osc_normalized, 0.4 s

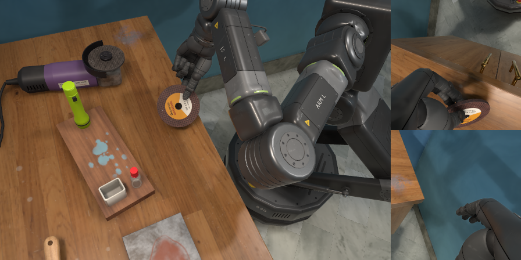R 431 73 214, 0 0 -100, 100 0 0, 96, tips 15 -12 123, 21 106 124, 4 106 125, -13 107 122, -28 104 102. L 323 424 74, 0 73 -68, -39 63 67, 2, tips 15 -39 124, 23 -55 125, 6 -56 125, -10 -41 57, -22 -41 52. Camera 119 846 628, 21 -51 -83, -88 -47 7

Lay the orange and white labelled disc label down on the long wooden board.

[0.001, -0.002, 0.000, 0.000, 0.000, 0.000, -1.00, 0.000, 0.000, 0.000, 0.000, 0.000, 0.000, 0.000, 0.000, 0.000, 0.000, 0.000, 0.000, 0.000, 0.000, 0.000, 0.112, 0.226, 0.175, -0.078, -0.519, 0.564, 1.00, 0.000, -0.033, -0.018, -0.003, 0.015, -0.009, 0.001, 0.008, -0.006, -0.006, -0.009, -0.004, 0.000, 0.000, 0.000]
